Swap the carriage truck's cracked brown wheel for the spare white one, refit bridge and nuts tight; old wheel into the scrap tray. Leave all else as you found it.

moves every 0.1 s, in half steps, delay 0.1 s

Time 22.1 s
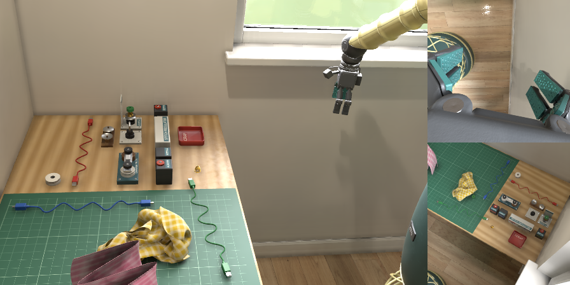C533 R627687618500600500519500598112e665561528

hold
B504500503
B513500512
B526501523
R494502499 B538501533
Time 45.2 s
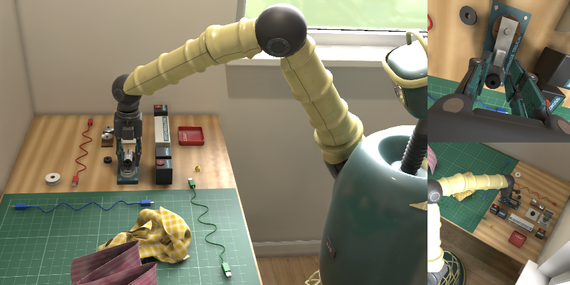C533 R450703539499600500599501511034e543582498

R494496489
R491496496
hold
hold
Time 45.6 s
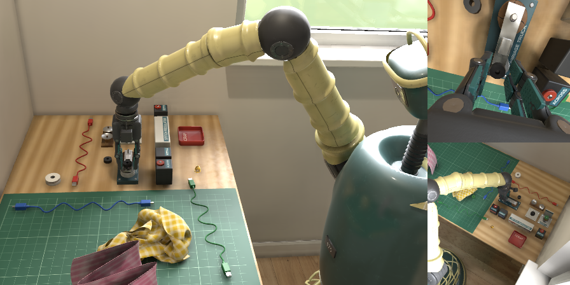C533 R449702535500600500599500511033e544582496

hold
R500500502500500500479
R500500500
hold
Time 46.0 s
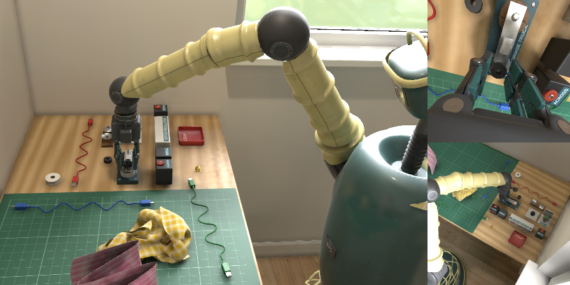C533 R449702535500600500599500511029e543583496

hold
hold
hold
R500498500500492500500
R500498500500478500500
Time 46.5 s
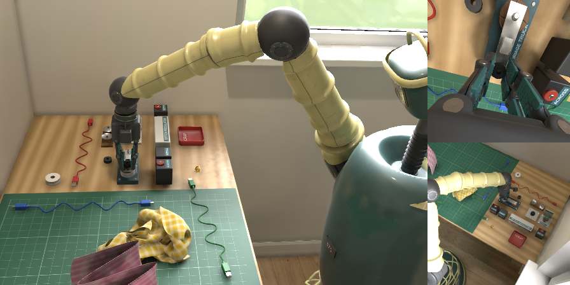C533 R449702535500600500599500511022e543583496

R500496500500468500500
R500494500500466500500
R500494500500474500500
R502496498500488500500
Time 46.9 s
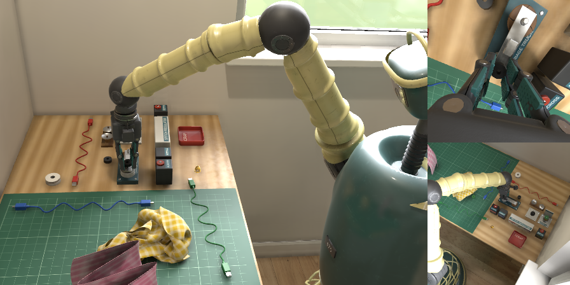C533 R449702535500600500595500532022e544581501

hold
hold
R500500500
R500494500
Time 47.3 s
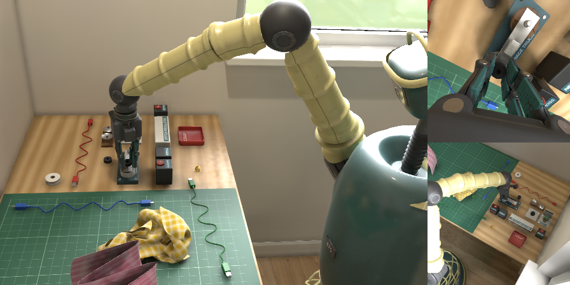C533 R449701535500600500593500537022e545580502

R500482500
R489472494500504500500
R471470482500512500500
R450480472500518500500
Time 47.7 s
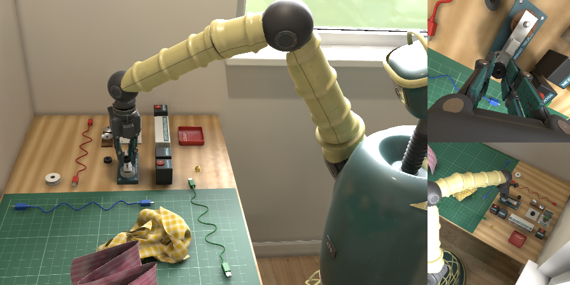C533 R448698535500600500593500535022e546579501

R438496464500520500500e460538464
R439520466500522500500e453544467
R454550473500520500500
R472560485500518502500
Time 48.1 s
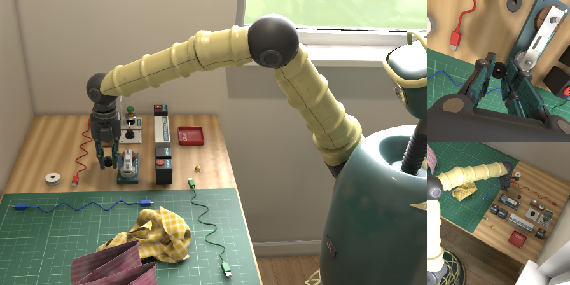C533 R435698527501600500598499519022e538587495

R489554494500512502500
R500544498500508502500
R502536500
R502528500
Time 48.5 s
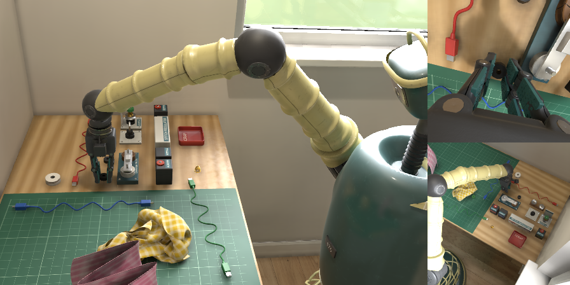C533 R432710526500600500599500511022e531593493

R500516500
R502506500500500500514
hold
hold
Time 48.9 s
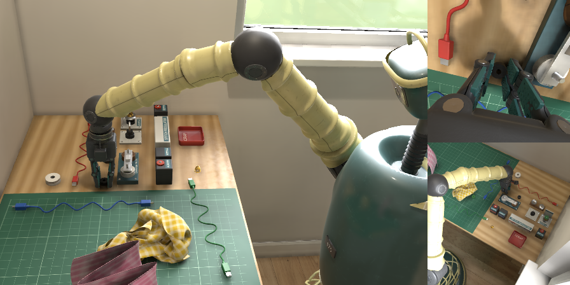C533 R432713526500600500599500511032e530594493

hold
R500500498
hold
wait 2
R500484500
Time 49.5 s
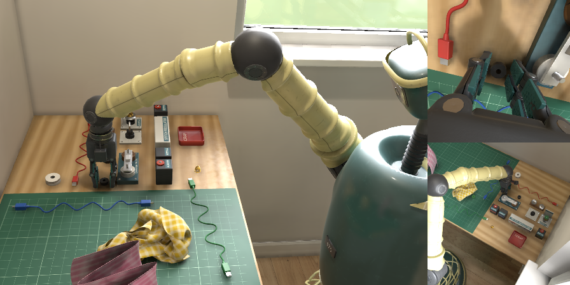C533 R433713526500600500599500511036e530594493

R500466500500500500497
R502444502
R507436507500500500494
R523440529
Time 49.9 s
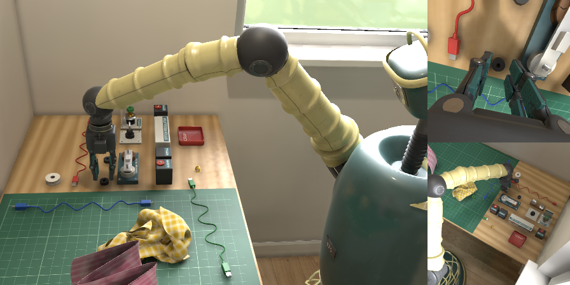C533 R433704526500600500599500511030e533592493

R539452550
R551472565
R554492567
R546504558e516482521
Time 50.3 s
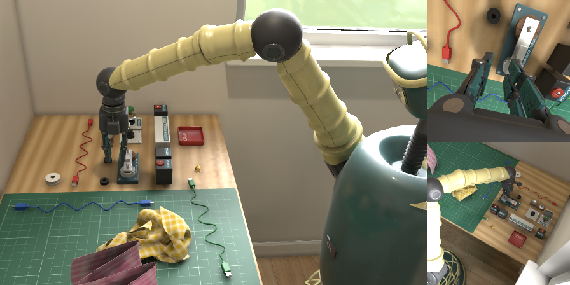C533 R442696537500600500599500511029e540584497

R533512543
R517526519
R505538505
R500532500
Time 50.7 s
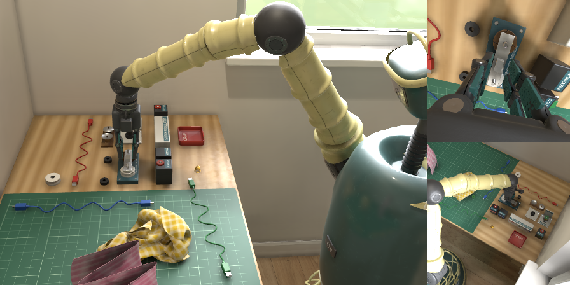C533 R447700545500600499599500511029e542582502

R500514500
hold
R500498498500498500478
hold
